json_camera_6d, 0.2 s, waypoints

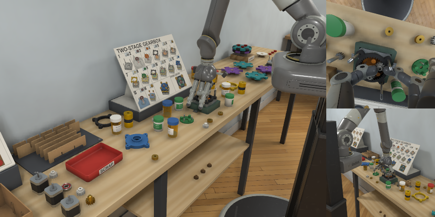R 203 -53 1450, -1 89 46, -48 40 -78, 13, tips 0 -19 158, 30 123 158, 0 17 160, -30 123 158. Base. Camera 647, 1 -90 -44
{"arm": {"position": [0.203, -0.053, 1.450], "rotation": [0.876, 0.226, -0.426, -0.482, 0.401, -0.779], "gripper": 0.013, "thumb": [0.000, -0.019, 0.158], "index": [0.030, 0.123, 0.158], "middle": [0.000, 0.017, 0.160], "ring": [-0.030, 0.123, 0.158]}, "base": [0.000, 0.000, 0.000]}

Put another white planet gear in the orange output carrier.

{"arm": {"position": [0.196, -0.071, 1.438], "rotation": [0.876, 0.223, -0.428, -0.482, 0.402, -0.778], "gripper": 0.014, "thumb": [0.000, -0.020, 0.158], "index": [0.030, 0.124, 0.157], "middle": [0.000, 0.017, 0.160], "ring": [-0.030, 0.126, 0.156]}, "base": [0.000, 0.000, 0.000]}
